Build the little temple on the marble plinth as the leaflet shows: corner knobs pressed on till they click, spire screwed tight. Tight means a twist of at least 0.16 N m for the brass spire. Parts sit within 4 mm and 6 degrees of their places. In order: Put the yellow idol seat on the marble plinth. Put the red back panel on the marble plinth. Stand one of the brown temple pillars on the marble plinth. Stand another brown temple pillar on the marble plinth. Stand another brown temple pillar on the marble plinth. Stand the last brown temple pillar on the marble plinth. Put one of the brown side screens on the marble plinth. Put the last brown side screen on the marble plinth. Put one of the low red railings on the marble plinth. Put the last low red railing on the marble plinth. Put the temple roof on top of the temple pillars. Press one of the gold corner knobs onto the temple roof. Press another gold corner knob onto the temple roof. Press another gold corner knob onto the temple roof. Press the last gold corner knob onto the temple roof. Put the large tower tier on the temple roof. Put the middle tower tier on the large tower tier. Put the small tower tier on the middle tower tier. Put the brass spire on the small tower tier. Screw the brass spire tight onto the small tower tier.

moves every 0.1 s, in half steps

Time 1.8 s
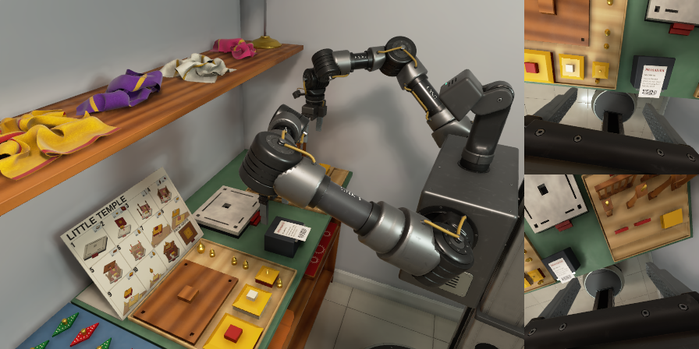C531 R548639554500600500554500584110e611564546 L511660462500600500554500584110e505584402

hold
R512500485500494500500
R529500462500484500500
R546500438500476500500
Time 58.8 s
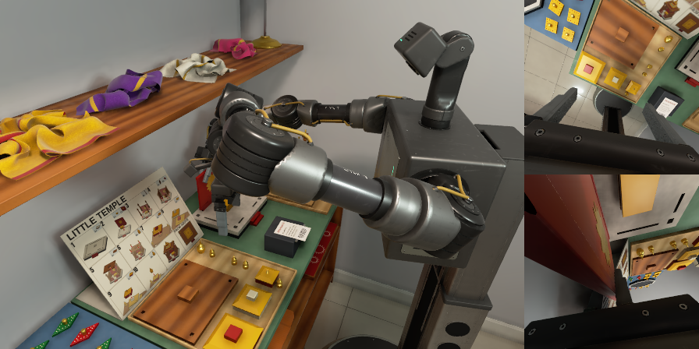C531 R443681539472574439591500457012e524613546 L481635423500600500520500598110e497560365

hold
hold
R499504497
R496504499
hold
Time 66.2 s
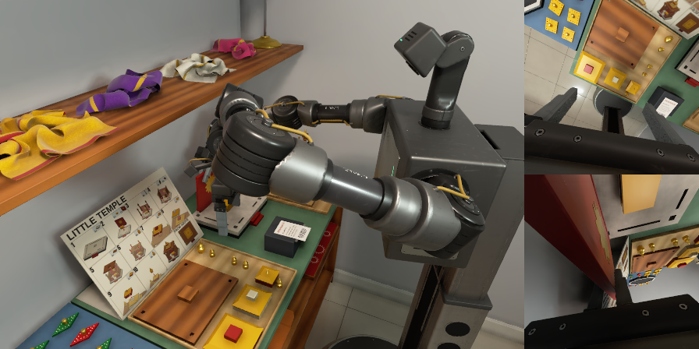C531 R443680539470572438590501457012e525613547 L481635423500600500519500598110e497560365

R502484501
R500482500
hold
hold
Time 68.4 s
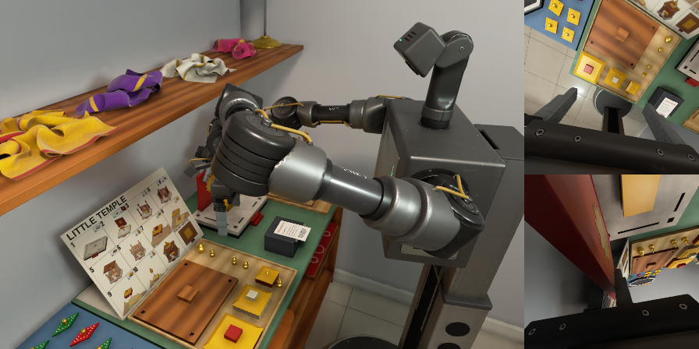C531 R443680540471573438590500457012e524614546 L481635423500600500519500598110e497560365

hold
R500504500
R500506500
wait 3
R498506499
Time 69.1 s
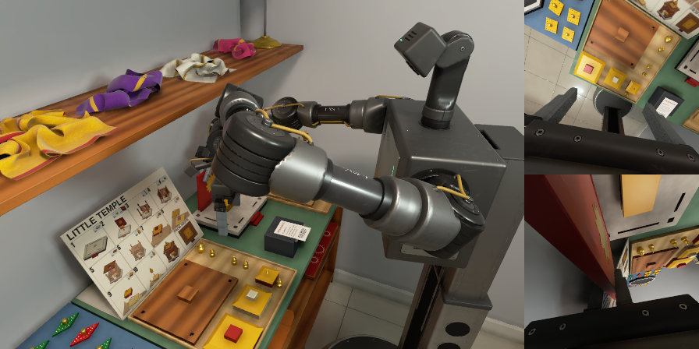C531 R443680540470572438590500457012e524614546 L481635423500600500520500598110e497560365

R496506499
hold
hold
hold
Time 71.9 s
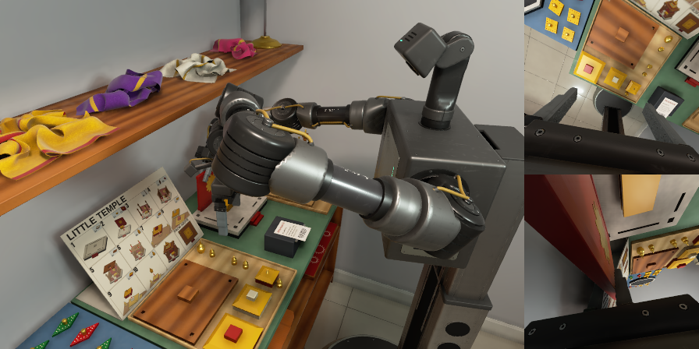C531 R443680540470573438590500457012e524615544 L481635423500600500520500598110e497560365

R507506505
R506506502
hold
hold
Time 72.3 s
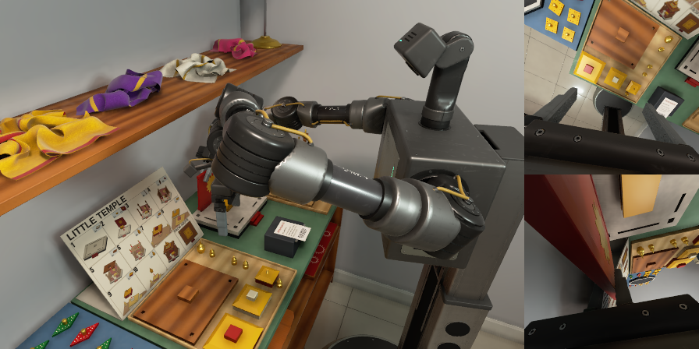C531 R443680540470572438590501457012e525614546 L481635423500600500519500598110e497560365

R502492501
R502480501
R502478501
hold
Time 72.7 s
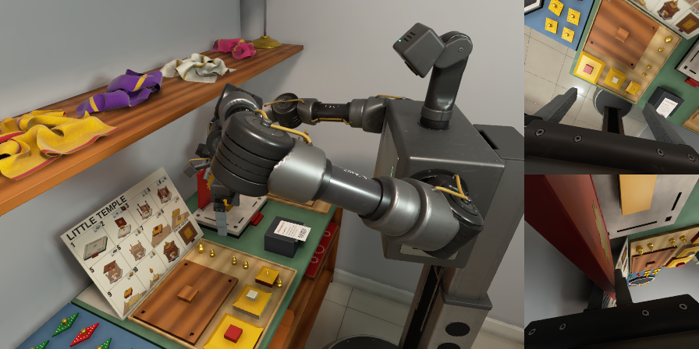C531 R444678541471573438590500457012e525611548 L481635423500600500519500598110e497560365

hold
hold
hold
R499494497501500498500
R499492497503500497500
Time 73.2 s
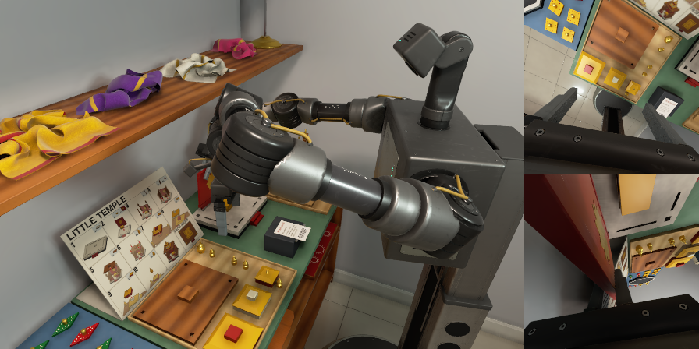C531 R444678541471573438590499457012e525611548 L481635423500600500520500598110e497560365

R496500494510500495500
R494508493515500495500
R496508494510500495500
R498504499505500498500
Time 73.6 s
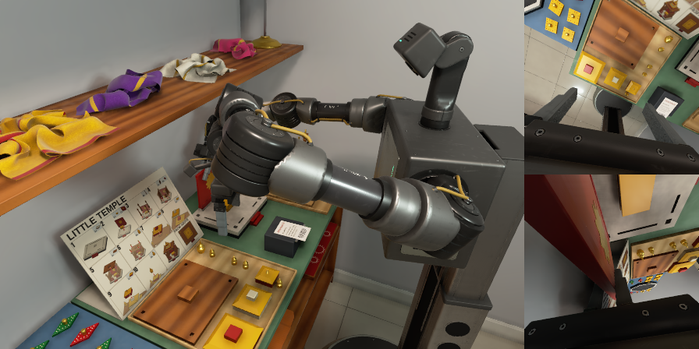C531 R443678539474578444590499457012e523610544 L481635423500600500519500598110e497560365

hold
hold
hold
R503504499
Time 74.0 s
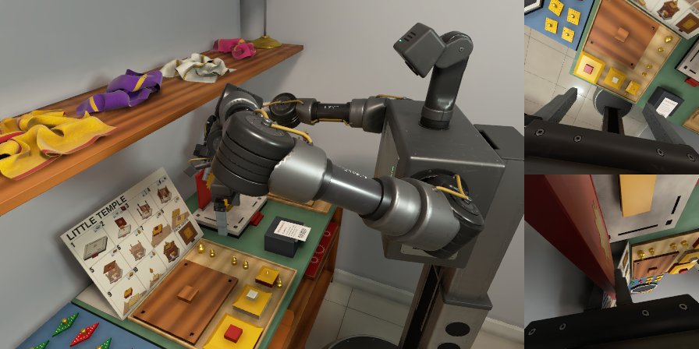C531 R443679540474579444590500457012e523610544 L481635423500600500520500598110e497560365

R503510499
R500516500
R499516502
hold
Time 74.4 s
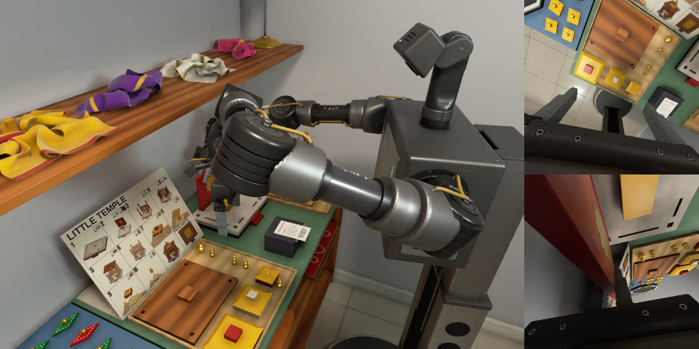C531 R443682540474579444590499457012e523613543 L481635423500600500519500598110e497560365

hold
hold
R503508499502500501500
R503516499
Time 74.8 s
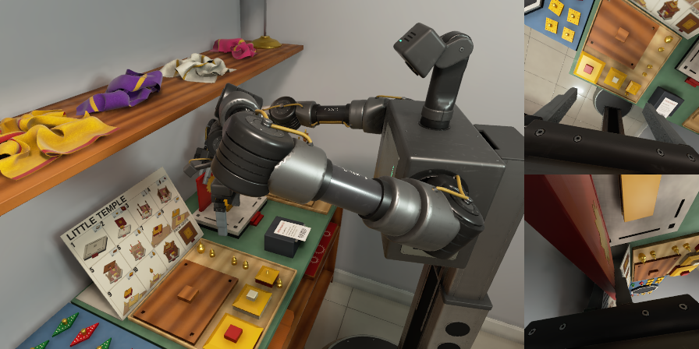C531 R443683539473579444590500457012e523613543 L481635423500600500519500598110e497560365

R502514501
hold
hold
R500504500500500500522
hold
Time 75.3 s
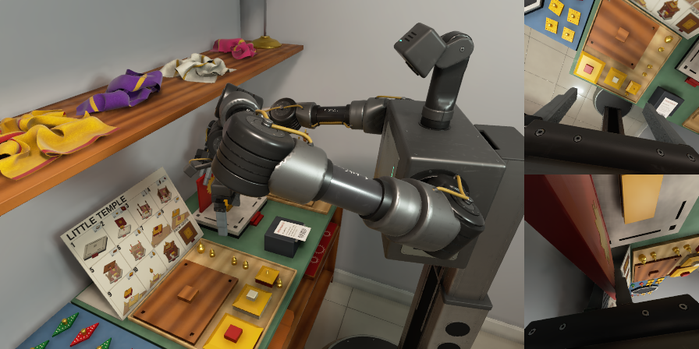C531 R443684540473578444590500457012e523614543 L481635423500600500519500598110e497560365

hold
hold
hold
hold
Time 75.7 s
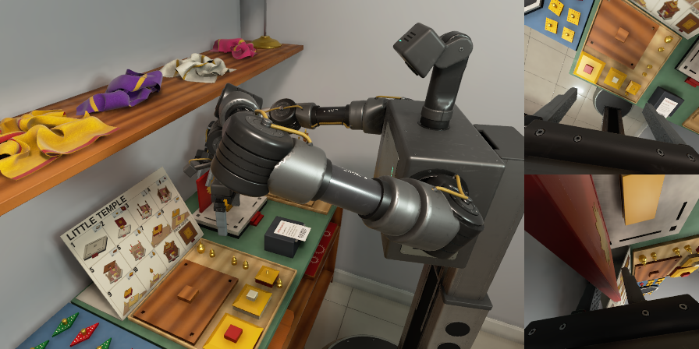C531 R443685540473578444590500457034e523615543 L481635423500600500520500598110e497560365

hold
hold
hold
hold
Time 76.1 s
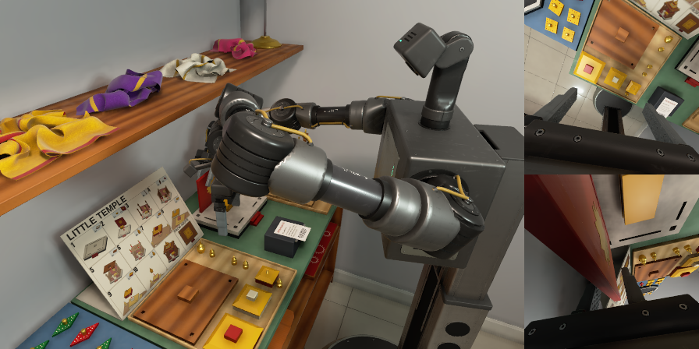C531 R443684540473578444590500457034e523615543 L481635423500600500519500598110e497560365

hold
hold
R500470500e497478501
R500442500
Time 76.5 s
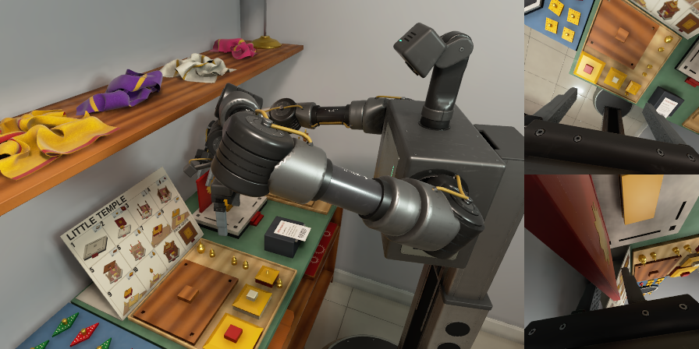C531 R443683540473578444590500457034e523613543 L481635423500600500520500598110e497560365

R500424500
R504428501
R511444504
R525468507501500498500
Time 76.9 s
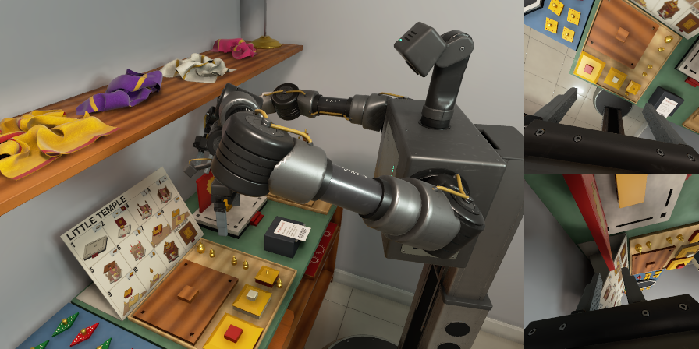C531 R444669540473578444590500457034e524601548 L481635423500600500519500598110e497560365

R556492516
R585504525
R601508531
R610512532502500501516
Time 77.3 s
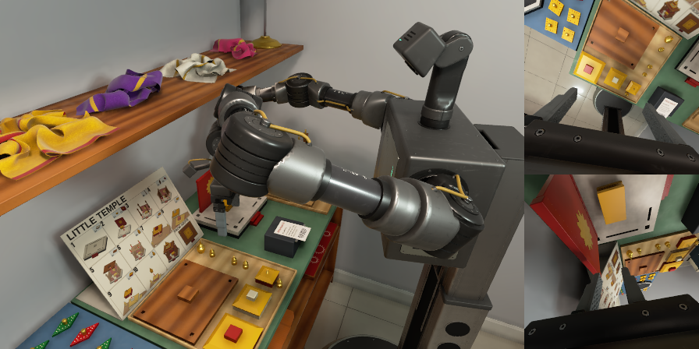C531 R458669544473579445590500457034e539598568 L481635423500600500520500598110e497560365

R612516531
R610516530501498498500
R610516532501498496500
R608514531
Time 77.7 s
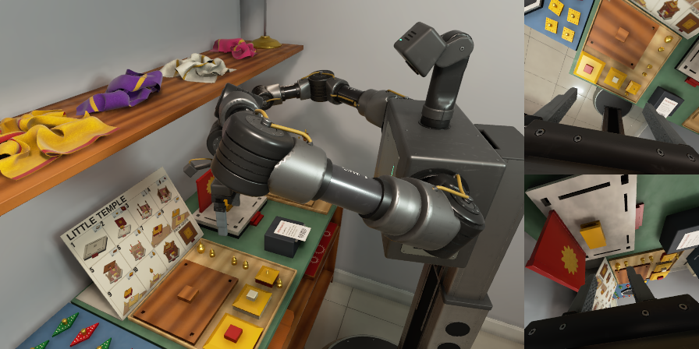C531 R481671551474580446590501457050e561599585 L481635423500600500519500598110e497560365

R610512532501500498500
R612510533501500498500
R612512533503498497500
R609516529
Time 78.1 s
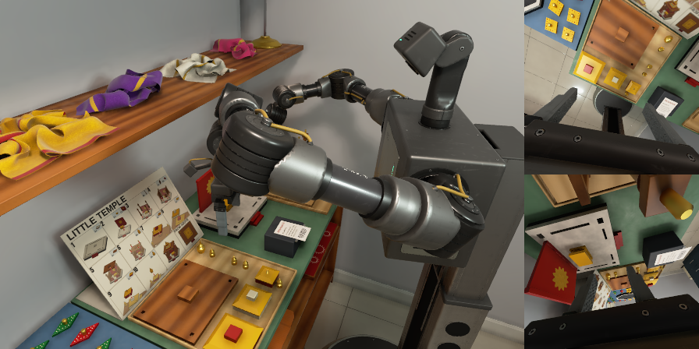C531 R501674557474581447590501457050e582600594 L481635423500600500520500598110e497560365

R591520525
R571524520501500498500
R540518513
hold
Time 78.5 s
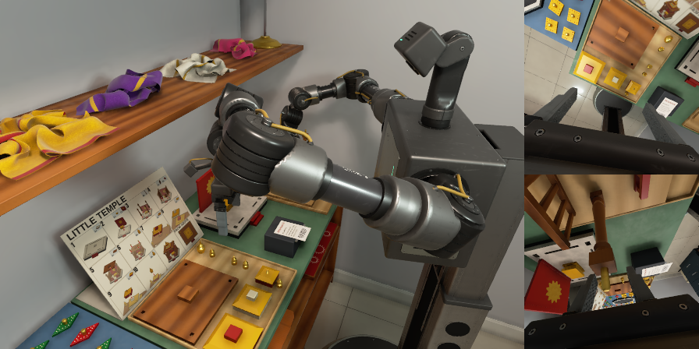C531 R518678562475582448590500457050e596601597 L481635423500600500519500598110e497560365

hold
hold
hold
R509508516
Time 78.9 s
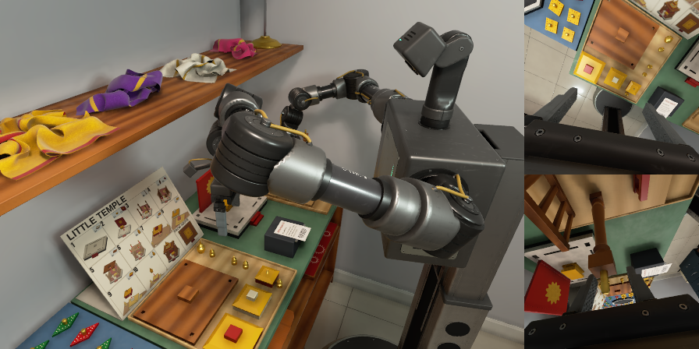C531 R518678562475582448590500457050e596602597 L481635423500600500519500598110e497560365

R515514533
R519518541
R517516536
R511510521
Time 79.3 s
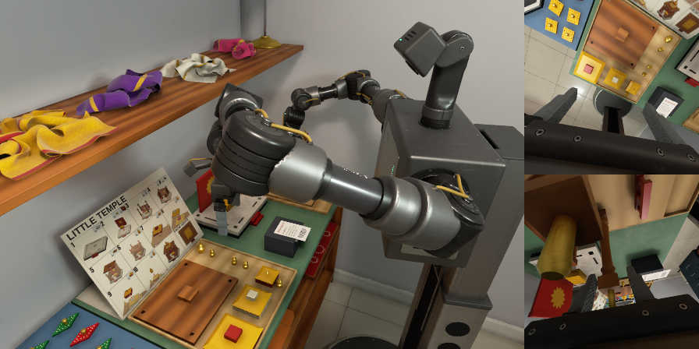C531 R521681568475582448590500457050e598602597 L481635423500600500520500598110e497560365

hold
hold
R501500498501500498460
R500500500500500500460
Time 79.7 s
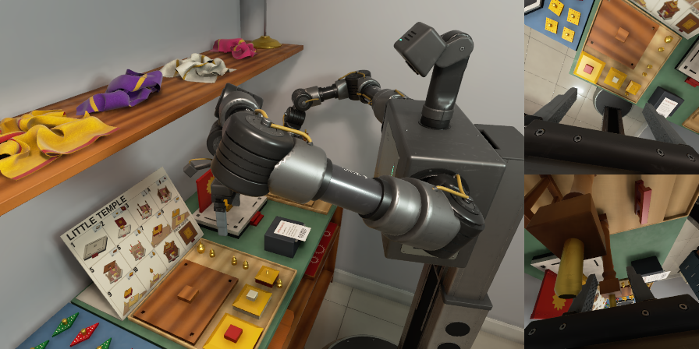C531 R522682570476582448590500457050e598602597 L481635423500600500519500598110e497560365

R500500500500500500460
R500500500500500500460
R500500500500500500470
hold
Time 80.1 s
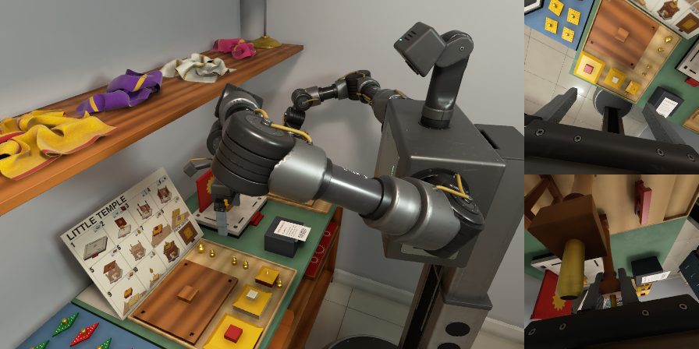C531 R522682570476582448590500457023e598602597 L481635423500600500519500598110e497560365

hold
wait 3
R501476498
R497454497
R485450488
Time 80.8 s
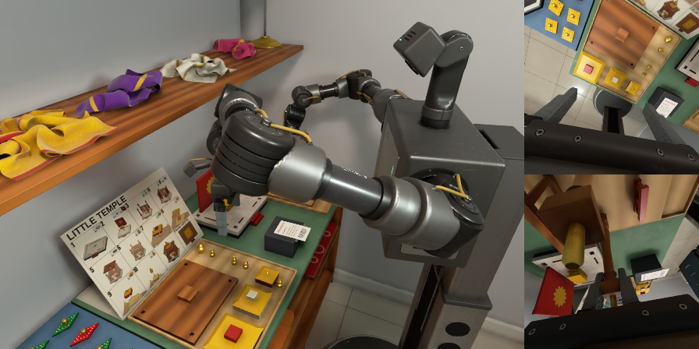C531 R522678570476582448590500457023e599601597 L481635423500600500520500598110e497560365

R471460474
R446470455
R426478436
R414482426
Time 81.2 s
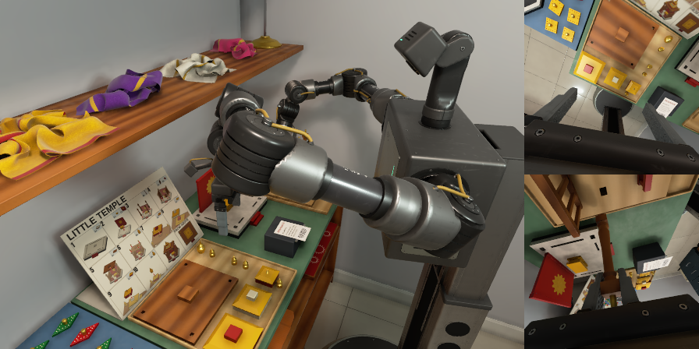C531 R512671562476582448590500457023e590600596 L481635423500600500519500598110e497560365

R413484425
R413482423e414490474
R413484423
R413488423
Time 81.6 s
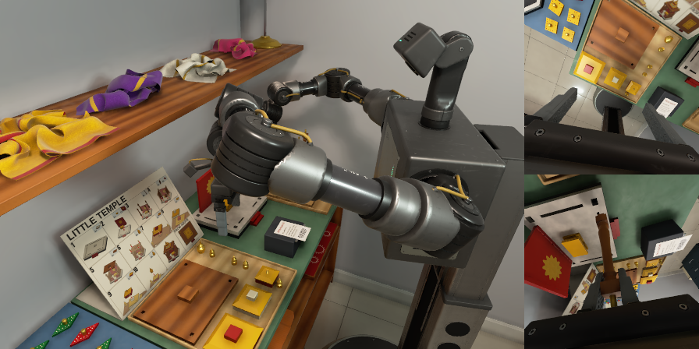C531 R494668546476582448590500457023e572598591 L481635423500600500519500598110e497560365

R412494421
R411502424
R410506426
R410510426
